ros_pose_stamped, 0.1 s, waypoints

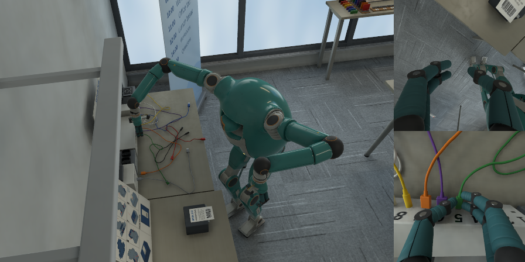R 462 -498 796, 3 5 -100, 36 93 6, 6, tips 0 -12 145, 12 11 147, -12 11 147. L 360 405 986, 1 -5 -100, 1 -100 5, 30, tips 0 24 145, 12 -23 146, -12 -23 146. Base. Camera 1098 1029 2312, -42 -59 -69, -79 61 -5
right_pose: {position: {x: 0.4619, y: -0.4978, z: 0.7964}, orientation: {x: 0.182, y: 0.983, z: 0.027, w: 0.011}}
right_gripper: {position: 0.0059}
right_thumb: {thumb_x: 0.0000, thumb_y: -0.0122, thumb_z: 0.1447}
right_index: {index_x: 0.0115, index_y: 0.0110, index_z: 0.1465}
right_middle: {middle_x: -0.0115, middle_y: 0.0106, middle_z: 0.1473}
left_pose: {position: {x: 0.3601, y: 0.4051, z: 0.9857}, orientation: {x: 1.000, y: 0.003, z: 0.004, w: 0.026}}
left_gripper: {position: 0.0301}
left_thumb: {thumb_x: 0.0000, thumb_y: 0.0243, thumb_z: 0.1454}
left_index: {index_x: 0.0115, index_y: -0.0229, index_z: 0.1465}
left_middle: {middle_x: -0.0115, middle_y: -0.0229, middle_z: 0.1464}
base: {forward: 0.0000, left: 0.0000, turn_left: 0.000}

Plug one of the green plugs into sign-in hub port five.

right_pose: {position: {x: 0.4707, y: -0.5033, z: 0.7974}, orientation: {x: 0.189, y: 0.981, z: 0.030, w: 0.017}}
right_gripper: {position: 0.0000}
right_thumb: {thumb_x: 0.0000, thumb_y: 0.0005, thumb_z: 0.1390}
right_index: {index_x: 0.0115, index_y: -0.0005, index_z: 0.1415}
right_middle: {middle_x: -0.0115, middle_y: -0.0027, middle_z: 0.1420}
left_pose: {position: {x: 0.3607, y: 0.4037, z: 0.9856}, orientation: {x: 1.000, y: 0.003, z: 0.004, w: 0.029}}
left_gripper: {position: 0.0300}
left_thumb: {thumb_x: 0.0000, thumb_y: 0.0241, thumb_z: 0.1453}
left_index: {index_x: 0.0115, index_y: -0.0229, index_z: 0.1464}
left_middle: {middle_x: -0.0115, middle_y: -0.0236, middle_z: 0.1462}
base: {forward: -0.0002, left: -0.0002, turn_left: 0.000}
